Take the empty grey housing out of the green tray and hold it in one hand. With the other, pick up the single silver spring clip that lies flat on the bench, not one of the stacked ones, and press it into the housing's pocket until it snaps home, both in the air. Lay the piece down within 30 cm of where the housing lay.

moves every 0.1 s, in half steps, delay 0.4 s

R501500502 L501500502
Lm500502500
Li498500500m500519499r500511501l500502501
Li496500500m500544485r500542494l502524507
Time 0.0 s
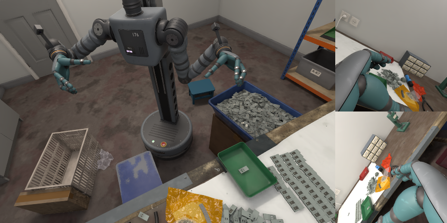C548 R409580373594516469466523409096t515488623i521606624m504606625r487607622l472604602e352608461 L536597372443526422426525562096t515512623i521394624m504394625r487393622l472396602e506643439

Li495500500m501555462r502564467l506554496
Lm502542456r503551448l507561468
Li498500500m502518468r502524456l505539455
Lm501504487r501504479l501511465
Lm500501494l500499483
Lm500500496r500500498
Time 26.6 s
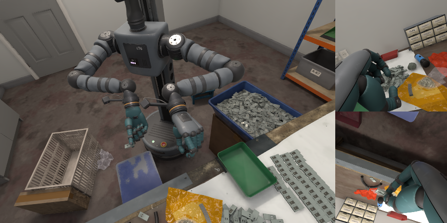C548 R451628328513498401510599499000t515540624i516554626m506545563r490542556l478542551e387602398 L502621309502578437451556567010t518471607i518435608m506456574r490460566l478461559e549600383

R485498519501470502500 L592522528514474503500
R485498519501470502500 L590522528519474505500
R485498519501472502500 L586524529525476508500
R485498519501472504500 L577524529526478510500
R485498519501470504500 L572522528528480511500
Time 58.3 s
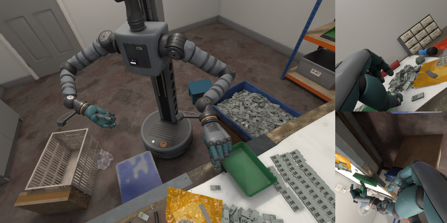C548 R423631357587471461530595496010t515529624i515565625m506543574r490540566l478539560e351614440 L523635309509571430491571570025t515481624i515426626m506456574r490460566l478461560e555628415

L500498502
hold
hold
hold
hold
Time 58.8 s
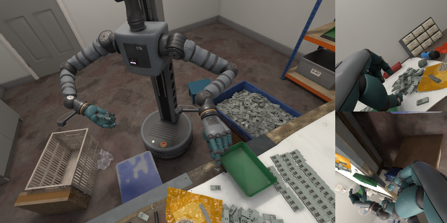C548 R423631357587471461530595496010t515529624i515565625m506543574r490540566l478539560e351614440 L523631311509571430491571570025t515481624i515425626m506456574r490460566l478461560e557624415

hold
hold
hold
hold
hold
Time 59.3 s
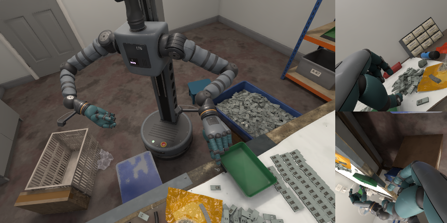C548 R423631357587471461530595496010t515529624i515565625m506543574r490540566l478539560e351614440 L523631311509571430491571570025t515481624i515425626m506456574r490460566l478461560e557624415

done
